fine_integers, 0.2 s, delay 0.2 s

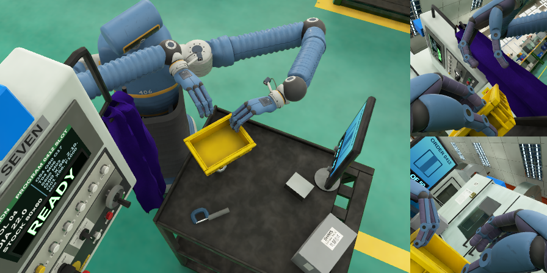R 427 242 215, 64 26 -73, 67 27 69, 55, tips 15 7 144, 23 76 142, 6 77 142, -10 77 137. L 456 349 138, 26 -65 -71, -27 66 -70, 6, tips 15 -32 145, 23 -54 143, 6 -53 143, -10 -57 137. Camera 1057 198 1209, -47 3 -88, 12 99 -3
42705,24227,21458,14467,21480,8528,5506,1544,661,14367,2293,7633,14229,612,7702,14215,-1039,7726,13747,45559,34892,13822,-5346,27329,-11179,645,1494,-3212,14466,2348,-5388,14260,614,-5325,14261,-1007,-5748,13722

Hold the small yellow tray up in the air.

44280,24533,19099,14210,21718,8602,3640,1473,1747,14473,2292,6549,14229,611,6623,14214,-1038,6642,13748,45511,34914,13878,-5315,27220,-11332,0,1662,-5488,14138,2011,-3673,13461,569,-4441,13826,-981,-5325,13540
